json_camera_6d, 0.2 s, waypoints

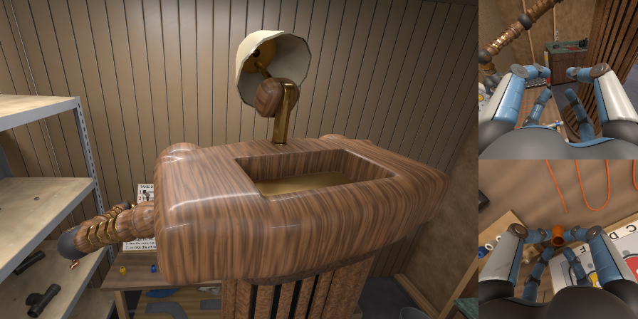R 47 473 1593, -5 92 39, -33 -38 86, 38, tips 0 -30 177, 26 0 176, 0 28 176, -27 0 176. L -324 294 1130, 98 15 -14, -7 -38 -92, 51, tips 0 35 179, 35 0 179, 0 -35 179, -35 0 178. Base. Camera 1127, 5 -92 -39
{"right": {"position": [0.047, 0.473, 1.593], "rotation": [-0.944, 0.081, -0.320, -0.326, -0.382, 0.865], "gripper": 0.038, "thumb": [0.000, -0.030, 0.177], "index": [0.026, 0.000, 0.176], "middle": [0.000, 0.028, 0.176], "ring": [-0.027, 0.000, 0.176]}, "left": {"position": [-0.324, 0.294, 1.130], "rotation": [0.193, -0.912, 0.361, -0.073, -0.381, -0.922], "gripper": 0.051, "thumb": [0.000, 0.035, 0.179], "index": [0.035, 0.000, 0.179], "middle": [0.000, -0.035, 0.179], "ring": [-0.035, 0.000, 0.178]}, "base": [0.000, 0.000, 0.000]}

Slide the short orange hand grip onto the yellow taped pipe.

{"right": {"position": [0.046, 0.488, 1.600], "rotation": [-0.944, 0.081, -0.319, -0.325, -0.384, 0.864], "gripper": 0.046, "thumb": [0.000, -0.033, 0.179], "index": [0.033, 0.000, 0.179], "middle": [0.000, 0.032, 0.179], "ring": [-0.032, 0.000, 0.179]}, "left": {"position": [-0.324, 0.294, 1.130], "rotation": [0.194, -0.912, 0.362, -0.073, -0.381, -0.922], "gripper": 0.051, "thumb": [0.000, 0.035, 0.179], "index": [0.035, 0.001, 0.179], "middle": [0.000, -0.036, 0.179], "ring": [-0.035, 0.000, 0.178]}, "base": [0.000, 0.000, 0.000]}
